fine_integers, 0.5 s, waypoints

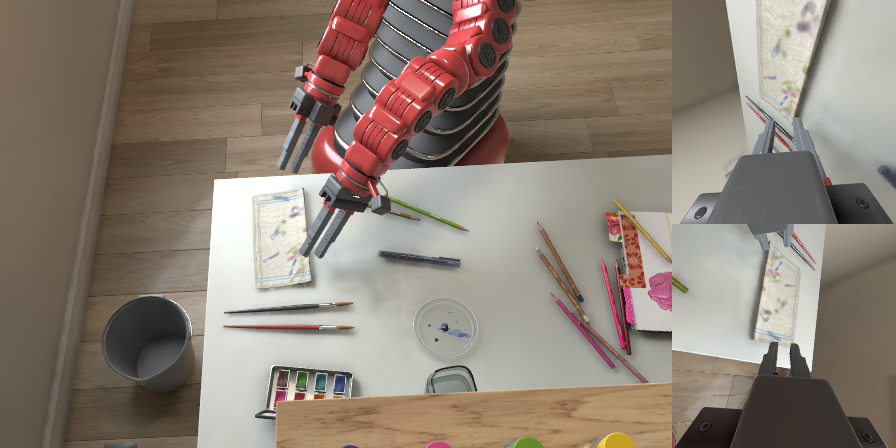R 571 151 65, 73 6 -68, 61 -50 61, 16. L 664 301 48, 72 -3 -69, -65 31 -70, 25. Camera 1017 752 1110, -34 -37 -86, -68 73 -5
57121,15127,6494,22286,13316,10168,1611,66365,30121,4849,-14171,19702,-6431,2457

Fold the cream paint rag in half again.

62986,6226,10615,26412,14559,7389,1611,66051,26092,5017,-22487,16692,-4929,3756
